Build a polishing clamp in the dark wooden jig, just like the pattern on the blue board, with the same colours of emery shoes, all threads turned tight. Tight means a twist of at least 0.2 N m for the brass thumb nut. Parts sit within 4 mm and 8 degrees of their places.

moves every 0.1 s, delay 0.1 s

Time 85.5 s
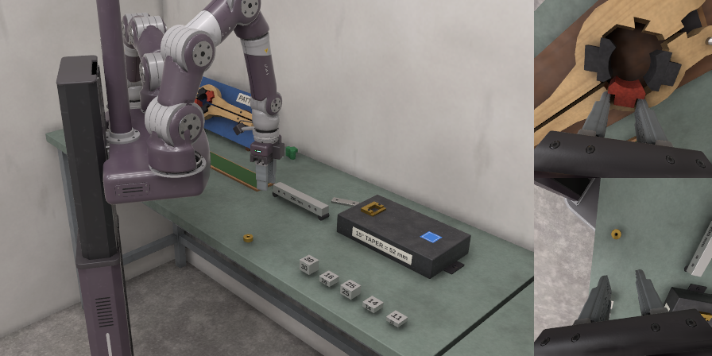C526 R502692638500600500542500591038e485569621 L387725792501600501504499600038e402613751

L501497499
L503487498
L509477497499501501500
L525475493499502501500
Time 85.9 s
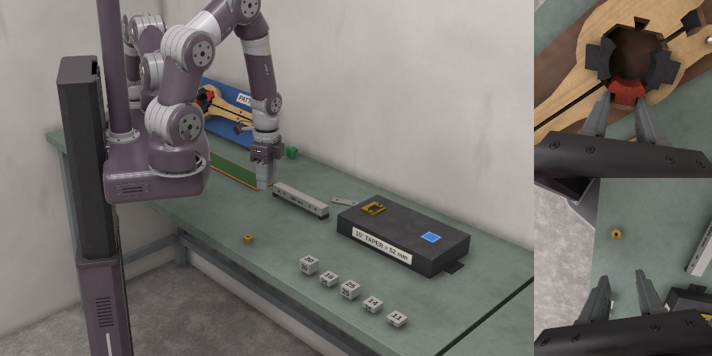C526 R502692638500600500542500591038e485569621 L387723792501600501504499600038e403611751

L541479489499504500500
L554488486499505500500
L561495485499505500500
L564499484500505500500
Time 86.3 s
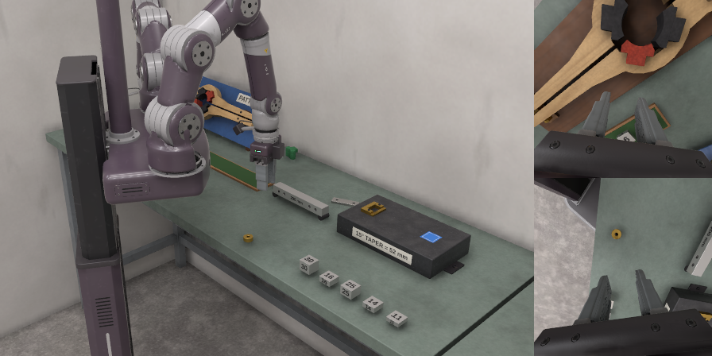C526 R501692638500600500542500591038e485569621 L403715788500600500509500600038e413601750

L564499484500505499500
L564499483500506499500
L564499483500506499500
L564500483499505499500
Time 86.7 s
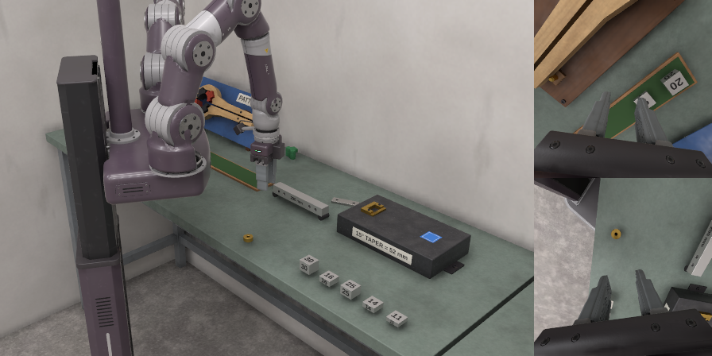C526 R502692638500600500542500591038e485569621 L430715782499600501517500599038e430596749

L563499484499505499500
L563499484500505499500
L563499484500505499500
L564500484500506499500
